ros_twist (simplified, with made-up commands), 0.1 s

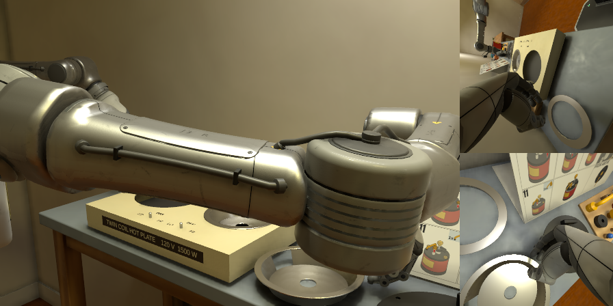R 564 -421 45, -30 49 -82, 43 -70 -57, 23, tips 15 31 134, 26 70 135, 7 70 135, -11 44 71. L 569 288 147, 57 6 -82, 18 96 19, 28, tips 15 -29 134, 26 -73 135, 7 -73 135, -11 -43 71. Base. Camera -81 -773 412, 67 70 -23, 72 -70 -2

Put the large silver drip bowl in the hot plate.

right_twist: {linear: {x: -0.013, y: 0.021, z: -0.057}, angular: {x: 0.00, y: 0.00, z: 0.00}}
right_gripper: {position: 0.022}
right_thumb: {thumb_x: 0.001, thumb_y: 0.016, thumb_z: -0.003}
right_index: {index_x: -0.001, index_y: -0.012, index_z: 0.000}
right_middle: {middle_x: 0.000, middle_y: -0.012, middle_z: -0.001}
right_ring: {ring_x: 0.000, ring_y: 0.000, ring_z: 0.000}
left_twist: {linear: {x: 0.000, y: 0.000, z: 0.000}, angular: {x: 0.00, y: 0.00, z: 0.00}}
left_gripper: {position: 0.028}
left_thumb: {thumb_x: 0.000, thumb_y: 0.000, thumb_z: 0.000}
left_index: {index_x: 0.000, index_y: 0.000, index_z: 0.000}
left_middle: {middle_x: 0.000, middle_y: 0.000, middle_z: 0.000}
left_ring: {ring_x: 0.000, ring_y: 0.000, ring_z: 0.000}
cmd_vel: {linear: {x: 0.000, y: 0.000}, angular: {z: 0.00}}
